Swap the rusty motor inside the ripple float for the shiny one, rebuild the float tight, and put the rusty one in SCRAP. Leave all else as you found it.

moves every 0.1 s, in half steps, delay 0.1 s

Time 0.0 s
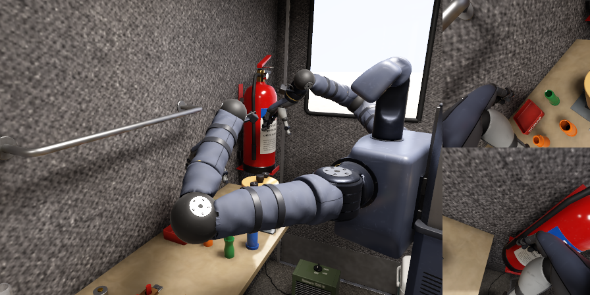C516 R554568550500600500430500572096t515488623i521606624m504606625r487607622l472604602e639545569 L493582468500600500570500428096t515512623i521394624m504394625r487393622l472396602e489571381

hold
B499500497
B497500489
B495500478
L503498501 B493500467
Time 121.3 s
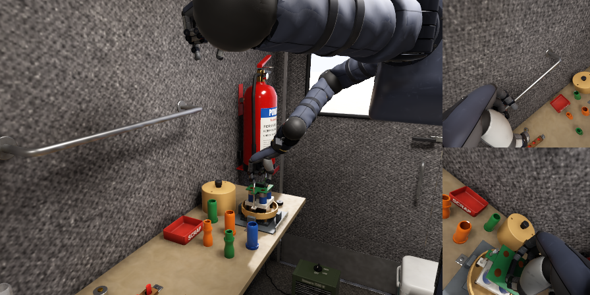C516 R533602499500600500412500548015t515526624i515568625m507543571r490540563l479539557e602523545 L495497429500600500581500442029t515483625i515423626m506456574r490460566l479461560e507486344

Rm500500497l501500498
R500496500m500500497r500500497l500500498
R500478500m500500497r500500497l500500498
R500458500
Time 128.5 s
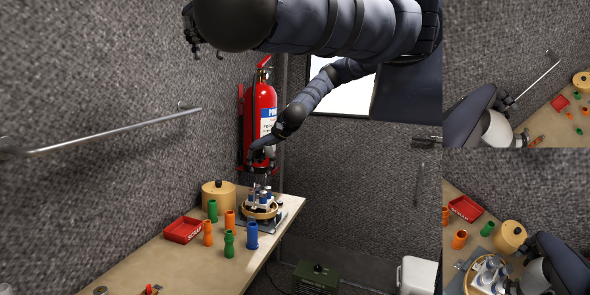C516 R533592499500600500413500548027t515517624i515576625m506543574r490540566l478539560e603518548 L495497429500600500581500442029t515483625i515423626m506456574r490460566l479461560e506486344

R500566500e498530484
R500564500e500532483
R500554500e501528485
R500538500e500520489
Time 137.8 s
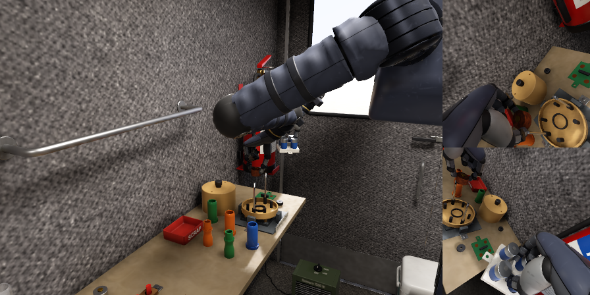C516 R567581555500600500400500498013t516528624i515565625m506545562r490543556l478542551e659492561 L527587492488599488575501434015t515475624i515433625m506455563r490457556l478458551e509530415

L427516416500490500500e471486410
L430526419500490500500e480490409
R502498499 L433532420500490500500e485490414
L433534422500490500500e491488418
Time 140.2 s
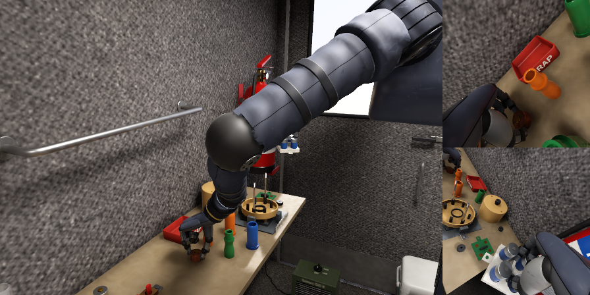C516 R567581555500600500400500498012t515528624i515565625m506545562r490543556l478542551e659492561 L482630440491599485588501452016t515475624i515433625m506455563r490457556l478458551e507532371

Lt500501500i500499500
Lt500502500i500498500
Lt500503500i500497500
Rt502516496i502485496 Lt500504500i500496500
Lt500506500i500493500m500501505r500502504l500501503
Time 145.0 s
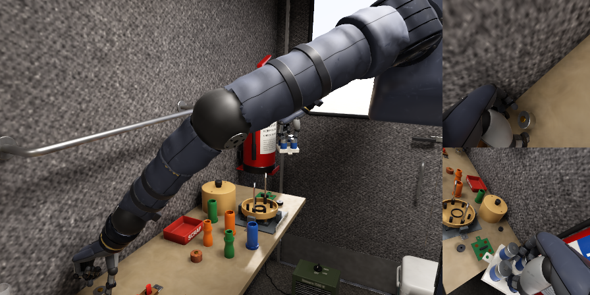C516 R567581555500600500400500498012t515528624i515566625m506545562r490543556l478542551e659492561 L429627404492599485588500452029t515484624i515423625m506457574r490460566l478461559e503523371

L499510498
hold
L500500500
Lt500496500i500504500
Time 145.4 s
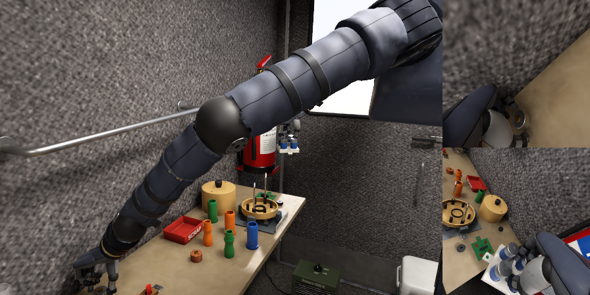C516 R567581555500600500400500498012t515528624i515566625m506545562r490543556l478542551e659492561 L429630404491599485588500452029t515484624i515423625m506457574r490460566l478461559e503526374

Lt500488500i500511500
Lt501495500i501504500m500500499
Lt500499500i500502500m500499500
Lt500501500i500501500
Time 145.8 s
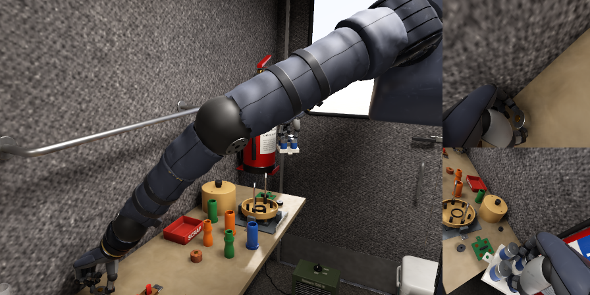C516 R567581555500600500400500498012t515528624i515566625m506545562r490543556l478542551e659492561 L429630404491599485588500452018t515477624i515430625m507457574r490460566l478461559e503526374

Lt500493499i500508499m500500499r500500499l501500499
Lt501486497i502514497m500500497r500500497l501500497
Lt500501500i500499500m500500501r500500501l500500501
Lt501495499i501505499m500500501r500500501l500500501
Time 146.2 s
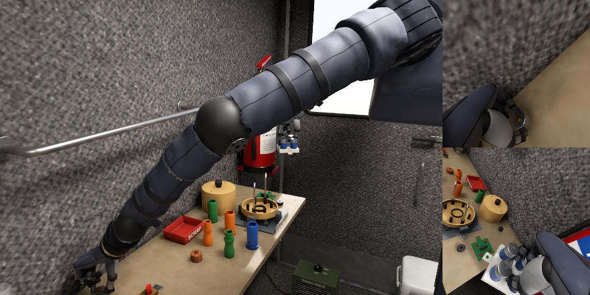C516 R567581555500600500400500498012t515528624i515566625m506545562r490543556l478542551e659492561 L429630404491599485588500452016t515475624i515432625m507456572r490460564l479461558e503526374

Lt501488497i501511497m500500498r500499498l500500499
Lt501483496i502516496r500500497
Lm500500497r500500497
L500500500i502516495m500500497r500500497l501499498
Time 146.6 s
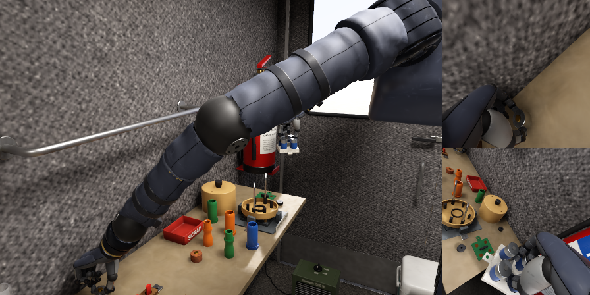C516 R567581555500600500400500498012t515528624i515566625m506545562r490543556l478542551e659492561 L429630404491599485588500452015t515474624i516433625m507456571r490459563l479461557e503526374

L500502500m500500497l501499498
Li502516496m500500497r500500497l501499498
Lt502484496i502515496m500500497r500500497l500500498
hold
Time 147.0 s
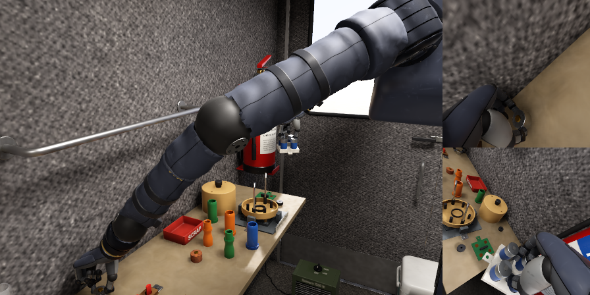C516 R567581555500600500400500498012t515528624i515566625m506545562r490543556l478542551e659492561 L429630404491599485588500452015t515475624i515433625m507456567r490459560l479460555e503526374

Lm500500497r500499497l500500498
hold
L502500499
L501492497m500499498r499499499l500499499
L499478498
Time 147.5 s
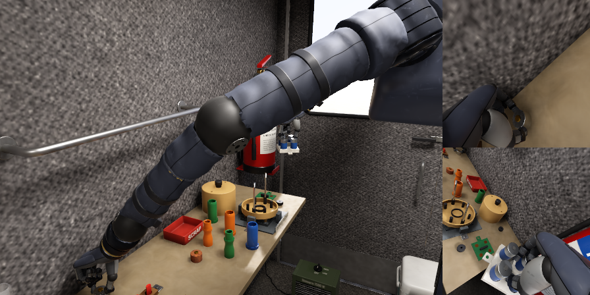C516 R567581555500600500400500498012t515528624i515566625m506545562r490543556l478542551e659492561 L429630404491599485588500452015t515474624i515433625m507456564r491459557l479460552e503526374

L498460501
L503446501
L505426502
L512412510
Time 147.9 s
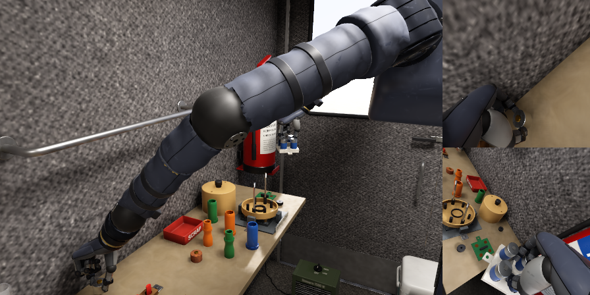C516 R567581555500600500400500498012t515528624i515566625m506545562r490543556l478542551e659492561 L429623404491599485588500452015t515475624i515433625m507455562r490458556l478459552e502520367

L534420530499502498500e500446453
L558440549499504498500e501460468
L572460563500506500500
L577476570500506500500
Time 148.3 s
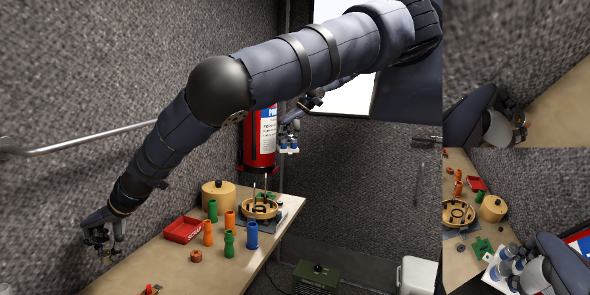C516 R567581555500600500400500498012t515528624i515566625m506545562r490543556l478542551e659492561 L436607410491598485587500451015t515475624i515433625m507455562r490458556l478459552e502510357

L579484571499506498500
L579484571500506500500
L579482571500506500500e494504517
L581484570e490504525
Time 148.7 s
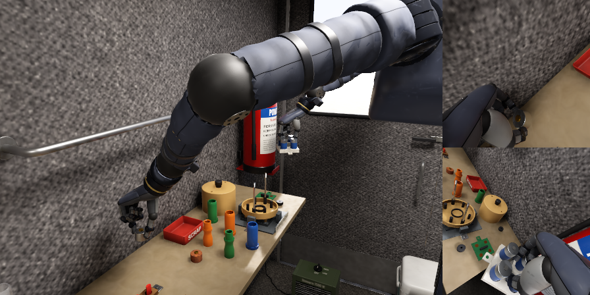C516 R567581555500600500400500498012t515528624i515566625m506545562r490543556l478542551e659492561 L452602426490598485585501447015t515475624i515433625m507455562r490458556l478459552e503510357

L580482573502504499500
L579482571500506500500
L579482571499506498500
L579484571499506498500e490514548
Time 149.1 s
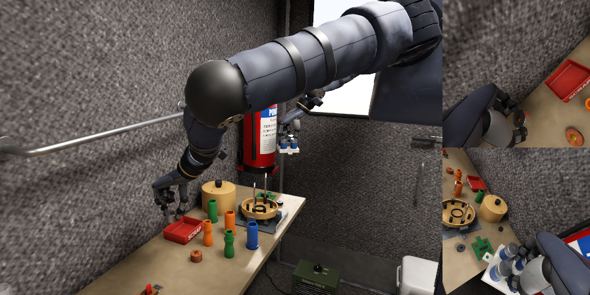C516 R567581555500600500400500498012t515528624i515566625m506545562r490543556l478542551e659492561 L469598441490598486583501444015t515475624i515433625m507455562r490458556l478459552e501512363

L579484571500506500500e490514555
L579482571500506500500e492516560
L579482571e494518564
L579482571500504500500e498520569
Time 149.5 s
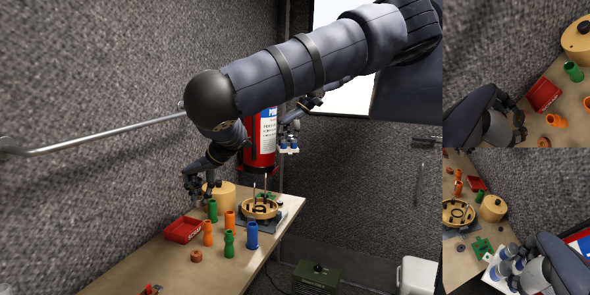C516 R567581555500600500400500498012t515528624i515566625m506545562r490543556l478542551e659492561 L487595457489598486580500441015t515475624i515433625m507455562r490458556l478459552e499516374

L579482569500506500500e502520574
L579482569500506500500e505518577
L579482571500506500500e509518584
L579482571500506500500e516520584
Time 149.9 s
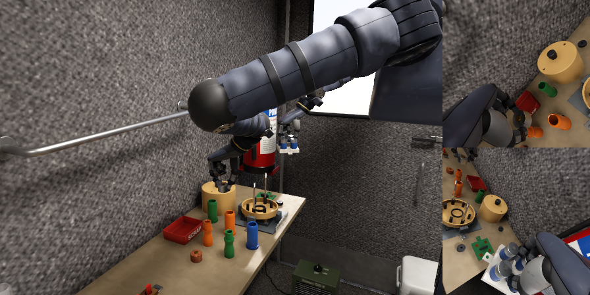C516 R567581555500600500400500498012t515528624i515566625m506545562r490543556l478542551e659492561 L504591472489598487578500438015t515475624i515433625m507455562r490458556l478459552e499520390

L579484571500506500500e521518586
L581490570502506499500e527518586
L579502569502506499500e535520585
L572520563500506500500e541526577
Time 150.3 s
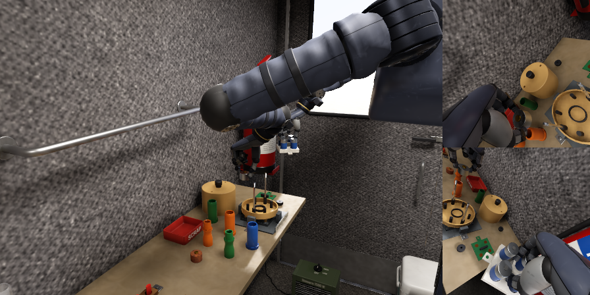C516 R567581555500600500400500498012t515528624i515566625m506545562r490543556l478542551e659492561 L521588488488598487575501434015t515475624i515433625m507455562r490458556l478459552e504524409

L553554545e543534553
L530584523e540542528
L511596507e533542509
L502594499e528540500
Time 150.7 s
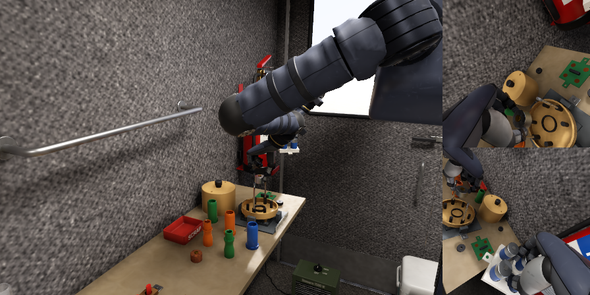C516 R567581555500600500400500498012t515528624i515566625m506545562r490543556l478542551e659492561 L532598498488598487574500432015t515475624i515433625m507455562r490458556l478459552e513531421

L497574497e523530498
L499552498e517522500
L500526500
hold
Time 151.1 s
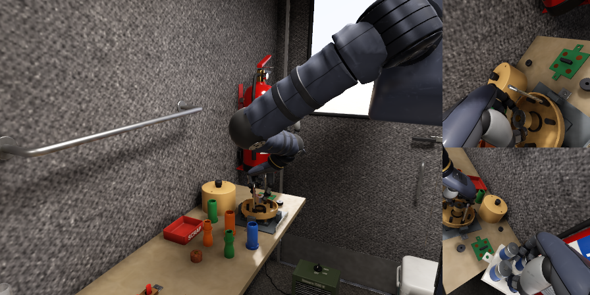C516 R567581555500600500400500498012t515528624i515566625m506545562r490543556l478542551e659492561 L532615498488598487574500432015t515475624i515433625m507455562r490458556l478459552e518538422

hold
hold
hold
hold
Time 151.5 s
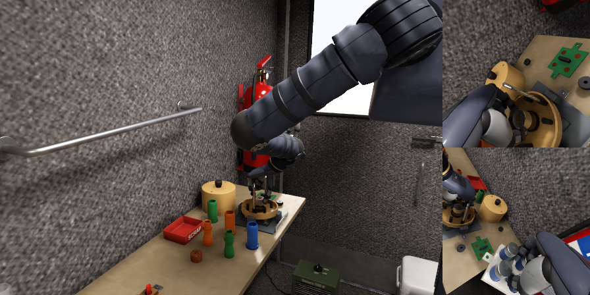C516 R567581555500600500400500498012t515528624i515566625m506545562r490543556l478542551e659492561 L533616498488598488574501432015t515475624i515433625m507455562r490458556l478459552e518539422

L500502500
L502506499
L501508497
L499510498
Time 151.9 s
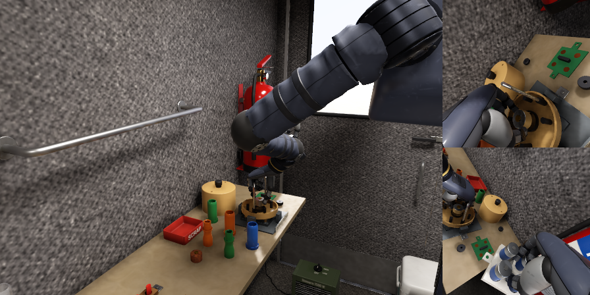C516 R567581555500600500400500498012t515528624i515566625m506545562r490543556l478542551e659492561 L533617498488598488574500432015t515475624i515433625m507455562r490458556l478459552e519539422

L499510498
L502510499
L502510499
L502510499
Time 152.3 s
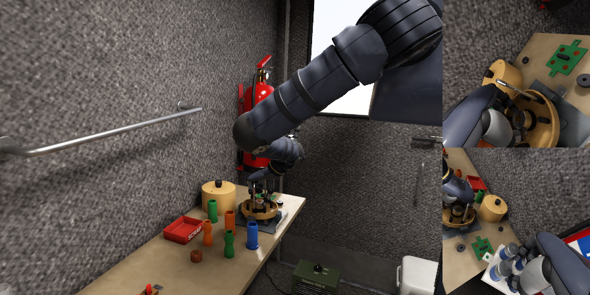C516 R567581555500600500400500498012t515528624i515566625m506545562r490543556l478542551e659492561 L533619498488598488574501432015t515475624i515433625m507455562r490458556l478459552e519540422

L500510500
L500510500
hold
hold
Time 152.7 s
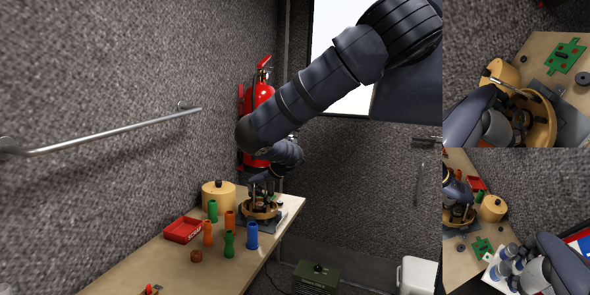C516 R567581555500600500400500498012t515528624i515566625m506545562r490543556l478542551e659492561 L533622498488598488574501432015t515474624i515433625m507455562r490458556l478459552e521541422

hold
Lt500490498i501510498r500499500
Lt500498500i500502500r500499500
Lt500501500i500499500r500501500
Lt500502500i500498500r500501500
Lt500503500i500497500
Lt500505500i500495500m500500501r500500501l500500501
Lt500506500i500493500m500501506r500501504
Lm500500507l501502505
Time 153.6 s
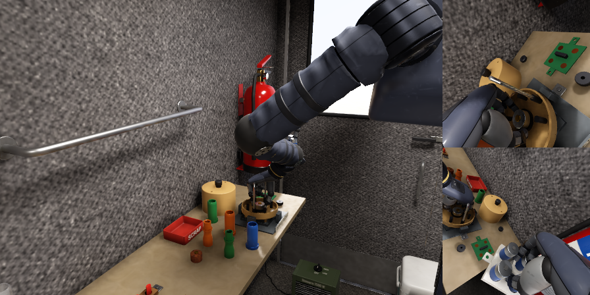C516 R567581555500600500400500498012t515528624i515566625m506545562r490543556l478542551e659492561 L533622498488598488574501432022t515479624i515429625m507455562r490458557l478459552e521541422

Lt500503500m500500506r500501507l500501504
Lm499500506l500501502
Lr500500504l500500502
Lm500501504r500500502
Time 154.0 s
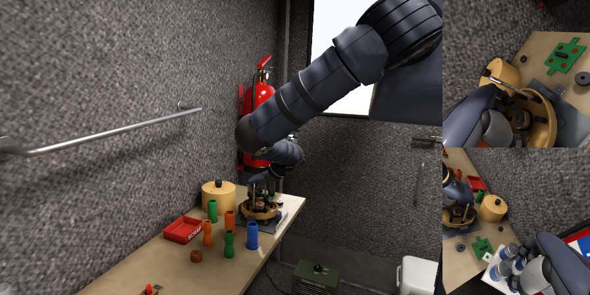C516 R567581555500600500400500498012t515528624i515566625m506545562r490543556l478542551e659492561 L533622498488598488574501432029t515483624i515423625m507456570r490460564l478460556e521541422

hold
L499498498m500500501r500500501l500500502
hold
L500498500
hold
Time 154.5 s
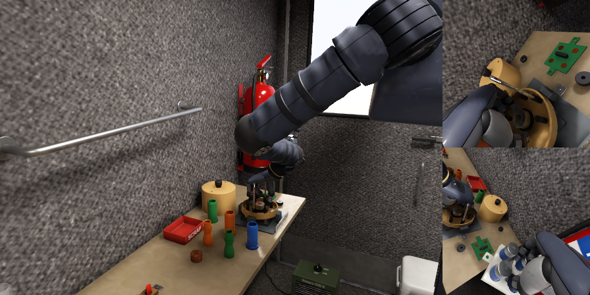C516 R567581555500600500400500498012t515528624i515566625m506545562r490543556l478542551e659492561 L533621498488598488574501432029t515483624i515423625m506456574r490460566l478460559e520541422

Ll501501501
hold
L501492497
R499496498500498500500 L501472497
L500454500e480478499
L500444500e479474501
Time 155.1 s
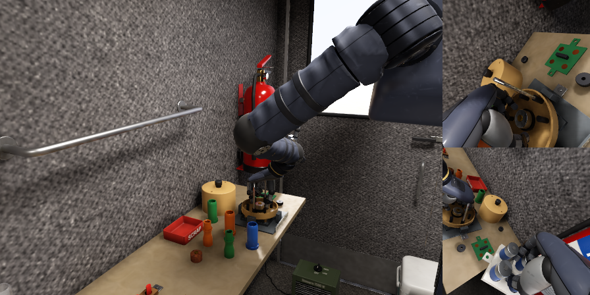C516 R567581555500600500400500498012t515528624i515566625m506545562r490543556l478542551e659492561 L533619498488598488574501432029t515483624i515423625m506456574r490460566l479461560e520540422

L499442498e478474499
L499442498e480476499
L500440500e483476500
L502440499e483476500
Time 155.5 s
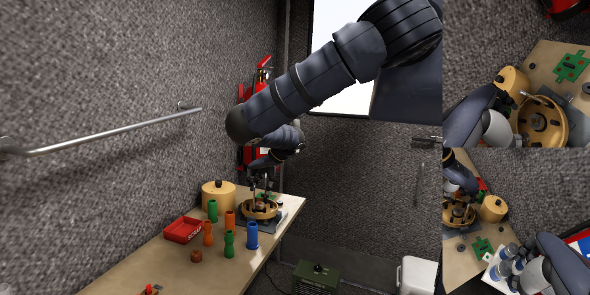C516 R567581555500600500400500497012t515528624i515566625m506545562r490543556l478542551e659492561 L533606498488599488574501432029t515483624i515423625m506456574r490460566l479461560e515535421

R497498492500502500500 L499440498e483474500
R487498475500508500500 L496438495e480472497
R473498456500512500500 L490442478501502497500
R462496437500516500500 L473460444502508495500
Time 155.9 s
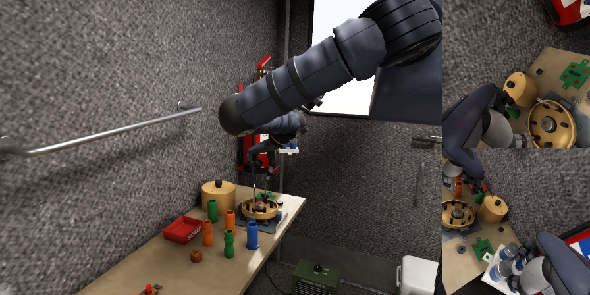C516 R566581553500600500400500500012t515528624i515566625m506545562r490543556l478542551e658492561 L533593498488599488574501432029t515483624i515423625m506456574r490460566l479461560e511529421

R455494425500520500500 L456478414504512494500
R451494418500522500500 L448484400506514493500e453466377
R451494418500522500500 L450486397505514492500e461456370
R452496422500520500500 L450488399504514492500e476458364
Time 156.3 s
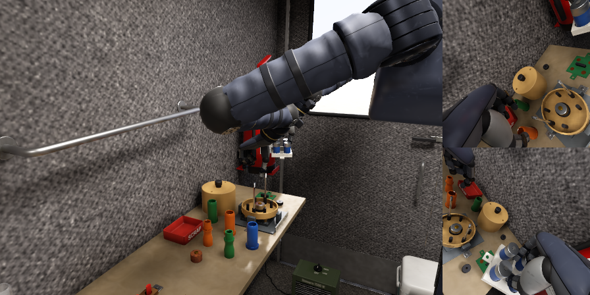C516 R557581538500600500401500513012t515528624i515566625m506545562r490543556l478542551e649499562 L525587482491599492568500427029t515483624i515423625m506456574r490460566l479461560e501523401

R453496424499520498500 L451488401504514494500e490456361
R455496423499522498500 L451486401504514494500e502450361
R454496421500522500500i502483495e406530481 L451486401505514492500e518446363
R453496419500520500500e405530473 L452488405505512492500e529446375
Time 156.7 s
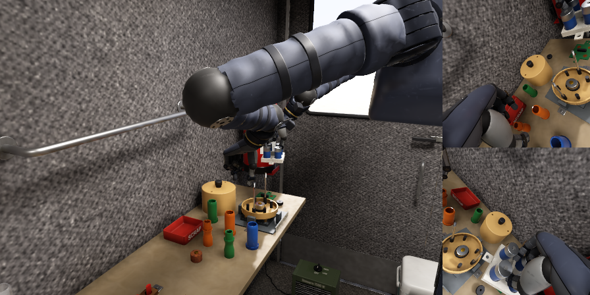C516 R546581521501600499404501529012t515528624i515566625m506545562r490543556l478542551e631506561 L514584461495600496560500420029t515483624i515423625m506456574r490460566l479461560e499513371

R452498422500520500500e404532465 L458490415504510494500e534450394
R456506427500520500500e408534457 L468492437503508497500
R463516439500518500500e422534456 L479494461501506497500
R479530465500510500500 L491498482
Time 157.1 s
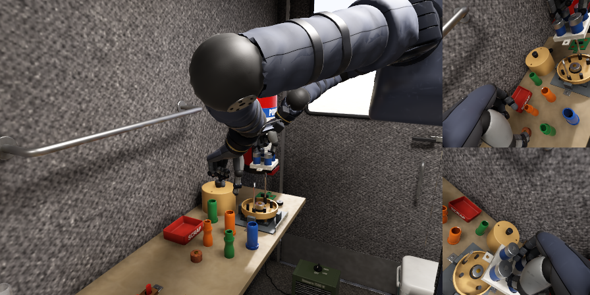C516 R536581504501600499410502543012t515528624i515566625m506545562r490543556l478542551e611513553 L505582443499600500553500415029t515483624i515423625m506456574r490460566l479461560e505503349

R493536488
R502522499 L502500499500500500500
hold
hold
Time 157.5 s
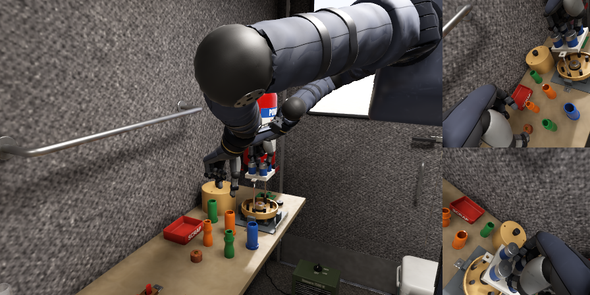C516 R533587500501600499412502547012t515528624i515566625m506545562r490543556l478542551e605519549 L504581441500600500552500415029t515483624i515423625m506456574r490460566l479461560e506502346

L500500500
R500498500
hold
R501500502499500503500 L500498500
